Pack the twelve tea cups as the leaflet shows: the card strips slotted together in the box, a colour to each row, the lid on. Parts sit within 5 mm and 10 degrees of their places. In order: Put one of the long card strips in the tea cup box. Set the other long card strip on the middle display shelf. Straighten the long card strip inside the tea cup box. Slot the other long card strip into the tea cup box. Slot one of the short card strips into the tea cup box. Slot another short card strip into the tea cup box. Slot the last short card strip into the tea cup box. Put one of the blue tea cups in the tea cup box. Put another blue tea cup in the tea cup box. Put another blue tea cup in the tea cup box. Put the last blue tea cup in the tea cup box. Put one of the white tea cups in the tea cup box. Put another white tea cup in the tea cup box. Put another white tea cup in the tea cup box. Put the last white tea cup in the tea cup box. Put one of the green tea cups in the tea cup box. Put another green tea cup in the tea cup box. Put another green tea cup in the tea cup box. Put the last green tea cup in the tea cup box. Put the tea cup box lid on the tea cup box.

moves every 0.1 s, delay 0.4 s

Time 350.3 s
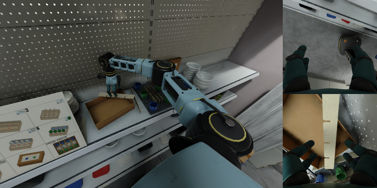C543 R454609371500600500507500600085t518449630i519549629m481549629r481450629e524555338 L370606208500600500574500567112t519566631i519434631m481434631r481566631e407564142 E458543

R501497499t500507500i500493500m500492500r500506500
R500488499t500512500i500488500m500488500r500512500
R498479497503500500500t500512500i500489500m500489500
R493477494513501499500t500511499i500490499m500489499r500509499
R487481489524501498500t500511500i500490500m500489500r500510500
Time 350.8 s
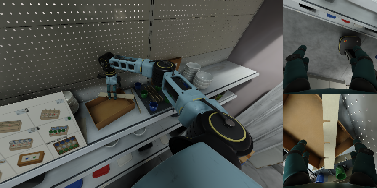C543 R454609371500600500507500600112t518434631i519566631m481566631r481434632e524555338 L370606208500600500574500567112t519566631i519434631m481434631r481566631e407564142 E458543

R482488486532501497500t500512500i500489500m500489500r500510500
R479493483536501497500t500513500i500489500m500488500r500511500
R477497483538501497500t500512500i500489500m500489500r500510500
R477501482538501497500t500512500i500489500m500488500r500510500
